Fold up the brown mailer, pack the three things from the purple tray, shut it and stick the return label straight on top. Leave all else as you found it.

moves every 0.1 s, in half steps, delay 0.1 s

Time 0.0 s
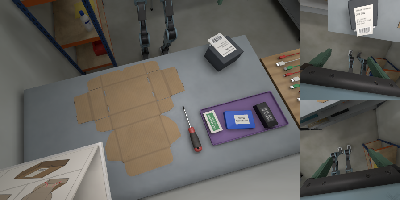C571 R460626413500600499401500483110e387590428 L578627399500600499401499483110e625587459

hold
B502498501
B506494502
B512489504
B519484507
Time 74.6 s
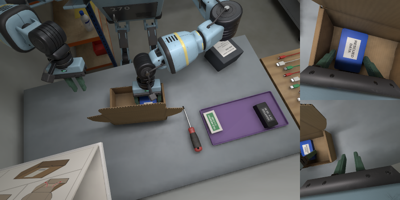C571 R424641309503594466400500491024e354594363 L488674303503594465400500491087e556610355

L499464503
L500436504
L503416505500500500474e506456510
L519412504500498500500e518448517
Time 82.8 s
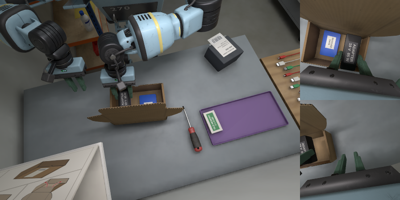C571 R424641309503594466400500491024e354594363 L465649303502594465400499491046e535597354

L501582494e499538491
L501582497e497536492
L500568500e496530493
L498548501e498524497
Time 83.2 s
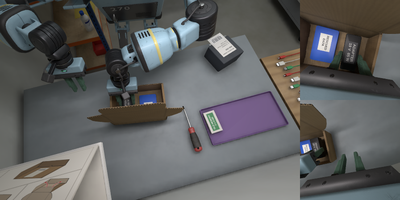C571 R424641309503594466400500491024e354594363 L466666301502594466400499491046e535605352

L500528500499500498510
L500512500500500500509
hold
hold
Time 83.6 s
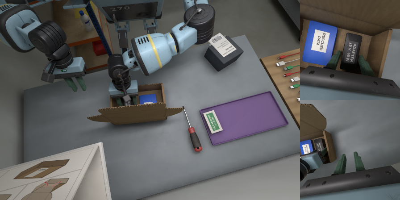C571 R424641309503594466400500491024e354594363 L466672301502594465400499491055e534608352

hold
hold
L499484503
L499464503
L500436504
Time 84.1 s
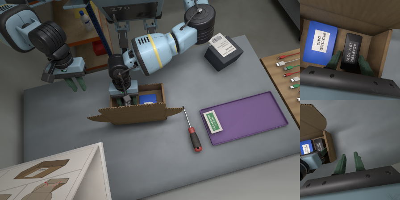C571 R424641309503594466400500491024e354594363 L466671302502594466400499491055e534608352

L504416510
L522414512e527450513
L547430515500498500500
L576458518500496500500
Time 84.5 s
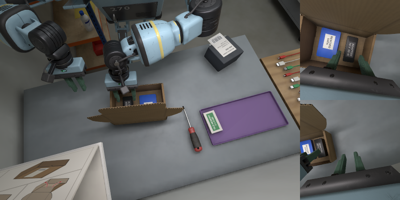C571 R424641309503594466400500491024e354594363 L468654304502594465400499491055e538599353

L593482519502494499500
L600492519502494499500e588488527
L600492519500494500500
L601490521500494500500
